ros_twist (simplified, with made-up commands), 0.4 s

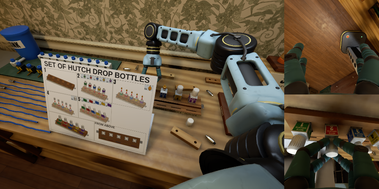R 494 -308 99, -37 28 -89, -59 -81 -1, 5, tips 19 -11 131, 19 11 130, -19 9 130, -19 -9 130. L 328 402 242, 0 0 -100, 0 -100 0, 112, tips 19 66 131, 19 -66 131, -19 -66 131, -19 66 131. Base. Head -30 48. Camera 121 -41 518, 58 -34 -74, -51 -86 0

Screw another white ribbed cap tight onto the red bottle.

right_twist: {linear: {x: 0.001, y: 0.002, z: 0.003}, angular: {x: 0.00, y: 0.02, z: 1.20}}
right_gripper: {position: 0.000}
right_thumb: {thumb_x: 0.000, thumb_y: 0.043, thumb_z: -0.018}
right_index: {index_x: 0.000, index_y: -0.060, index_z: -0.028}
right_middle: {middle_x: 0.000, middle_y: -0.058, middle_z: -0.033}
right_ring: {ring_x: 0.000, ring_y: 0.061, ring_z: -0.030}
left_twist: {linear: {x: 0.001, y: 0.001, z: -0.001}, angular: {x: 0.00, y: 0.00, z: 0.00}}
left_gripper: {position: 0.112}
left_thumb: {thumb_x: 0.000, thumb_y: 0.000, thumb_z: 0.000}
left_index: {index_x: 0.000, index_y: 0.000, index_z: 0.000}
left_middle: {middle_x: 0.000, middle_y: 0.000, middle_z: 0.000}
left_ring: {ring_x: 0.000, ring_y: 0.000, ring_z: 0.000}
cmd_vel: {linear: {x: 0.000, y: 0.000}, angular: {z: 0.000}}
head: {pan: 0.00, tilt: 0.00}
